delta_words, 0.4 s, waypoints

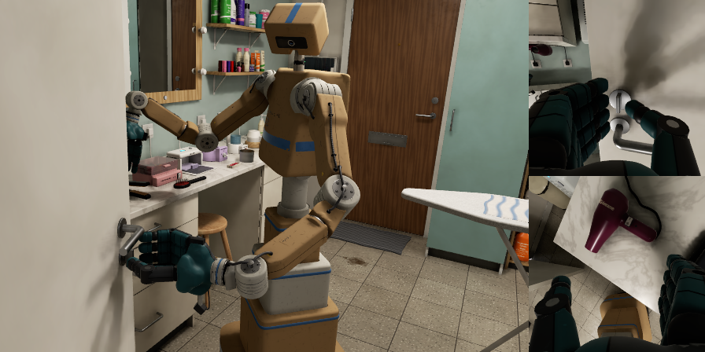R -551 444 1641, -23 95 -23, -5 23 97, 156, tips 0 -96 181, 43 93 184, 14 93 184, -14 93 184, -43 93 184. L -263 474 924, -97 0 25, -25 1 -97, 27, tips 0 28 180, 43 -24 183, 14 -24 183, -14 -24 183, -43 -24 183. Camera 621, 1 27 96, 100 -5 0

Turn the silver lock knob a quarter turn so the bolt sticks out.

R right 1 tipaway 0 L left 18 up 1 away 1 tipaway 0 close 12t500494500i500506500m500506500r500506500l500506500
